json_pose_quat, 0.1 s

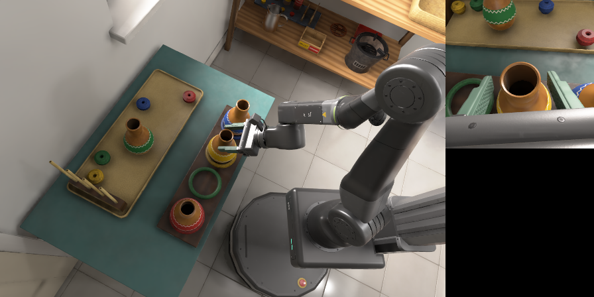R 414 -261 160, 77 -20 -61, -25 -97 0, 72. Base. Camera 524 130 991, -11 -39 -91, -99 -1 13
{"arm": {"position": [0.414, -0.261, 0.160], "rotation": [0.057, 0.889, -0.113, 0.439], "gripper": 0.072}, "base": [0.000, 0.000, 0.000]}

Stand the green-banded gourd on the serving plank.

{"arm": {"position": [0.416, -0.262, 0.161], "rotation": [0.057, 0.890, -0.113, 0.439], "gripper": 0.073}, "base": [0.000, 0.000, -0.001]}
